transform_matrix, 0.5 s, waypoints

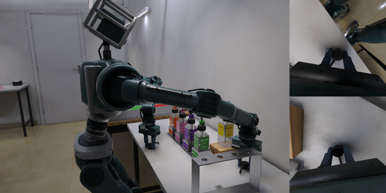R 566 -298 16, -1 0 -100, 56 -83 -1, 33. L 227 28 15, 1 0 -100, -62 78 0, 33. Base. Camera -68 -1010 524, 25 94 -21, 96 -26 -4
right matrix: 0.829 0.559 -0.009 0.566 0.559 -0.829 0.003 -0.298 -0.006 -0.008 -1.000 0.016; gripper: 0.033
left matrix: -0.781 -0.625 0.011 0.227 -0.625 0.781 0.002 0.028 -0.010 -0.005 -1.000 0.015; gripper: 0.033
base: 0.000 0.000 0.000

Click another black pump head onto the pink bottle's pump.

right matrix: 0.829 0.559 -0.008 0.565 0.559 -0.829 0.003 -0.297 -0.005 -0.007 -1.000 0.033; gripper: 0.000
left matrix: -0.741 -0.672 0.011 0.230 -0.672 0.741 0.003 0.029 -0.010 -0.005 -1.000 0.032; gripper: 0.001
